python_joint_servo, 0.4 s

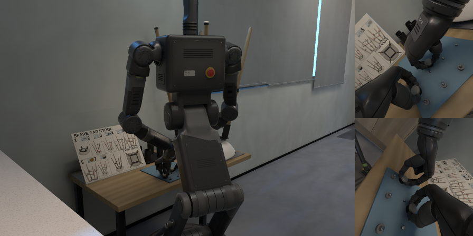R joints 15 16 -58 53 96 -27 -112, 316 -35 578, 24 13 -96, -1 99 13, 18, tips 15 29 124, 24 61 126, 7 63 125, -10 42 56, -22 42 51. L joints 13 11 -87 68 -26 -64 110, 249 32 579, 0 0 -100, -98 -18 0, 19, tips 15 -29 124, 24 -62 125, 6 -63 125, -10 -43 56, -22 -42 51. Torso joints 384. Base. Camera -1311 600 1266, 90 -37 -21, -38 -92 0
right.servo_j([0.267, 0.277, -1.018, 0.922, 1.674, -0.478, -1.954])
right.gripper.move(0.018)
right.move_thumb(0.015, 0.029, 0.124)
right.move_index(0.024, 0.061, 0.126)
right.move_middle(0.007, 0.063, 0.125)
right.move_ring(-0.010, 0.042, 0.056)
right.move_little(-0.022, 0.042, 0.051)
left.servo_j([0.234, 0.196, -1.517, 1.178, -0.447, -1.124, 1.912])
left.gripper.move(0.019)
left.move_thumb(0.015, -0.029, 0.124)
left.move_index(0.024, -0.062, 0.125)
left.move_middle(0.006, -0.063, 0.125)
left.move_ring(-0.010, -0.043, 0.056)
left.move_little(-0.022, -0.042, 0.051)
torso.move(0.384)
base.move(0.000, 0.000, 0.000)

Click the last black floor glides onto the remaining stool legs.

right.servo_j([0.288, 0.368, -1.100, 1.100, 1.551, -0.442, -1.714])
right.gripper.move(0.004)
right.move_thumb(0.017, 0.048, 0.118)
right.move_index(0.022, 0.051, 0.122)
right.move_middle(0.006, 0.054, 0.121)
right.move_ring(-0.010, 0.042, 0.057)
left.servo_j([0.267, 0.276, -1.532, 1.399, -0.387, -1.249, 1.841])
left.gripper.move(0.004)
left.move_thumb(0.017, -0.048, 0.118)
left.move_index(0.022, -0.052, 0.122)
left.move_middle(0.006, -0.055, 0.122)
left.move_ring(-0.011, -0.043, 0.055)
